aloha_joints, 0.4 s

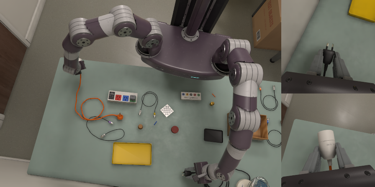R joints 62 45 38 77 -59 34 -38, 159 -595 102, -42 -24 -88, -50 87 0, 39. L joints 9 64 27 52 49 39 61, 597 167 90, 22 -45 -87, -94 -35 -5, 28. Torso joints 781. Base. Camera 579 -98 1175, -30 -8 -95, -25 97 0
[0.164, 1.114, 0.466, 0.909, 0.863, 0.685, 1.057, 0.29, 1.075, 0.787, 0.660, 1.344, -1.025, 0.596, -0.663, 0.41, 0.781, 0.000, 0.000, 0.000]

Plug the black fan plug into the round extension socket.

[0.111, 0.976, 0.550, 1.025, 0.939, 0.644, 1.025, 0.19, 0.987, 0.558, 0.655, 1.586, -0.714, 0.560, -0.622, 0.02, 0.781, 0.000, 0.000, 0.000]
